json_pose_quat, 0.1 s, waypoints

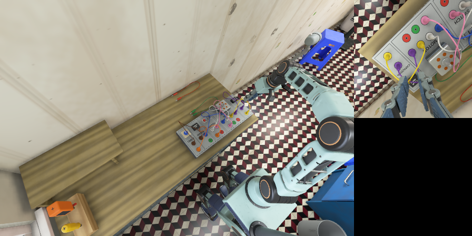R 424 -281 202, 22 2 -98, 44 89 11, 20. Base. Camera 248 396 952, 36 -30 -88, -58 -81 4
{"arm": {"position": [0.424, -0.281, 0.202], "rotation": [0.105, 0.229, 0.967, 0.033], "gripper": 0.020}, "base": [0.000, 0.000, 0.000]}

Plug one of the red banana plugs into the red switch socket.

{"arm": {"position": [0.497, -0.240, 0.204], "rotation": [0.019, 0.367, 0.930, 0.026]}, "base": [0.000, -0.001, 0.000]}
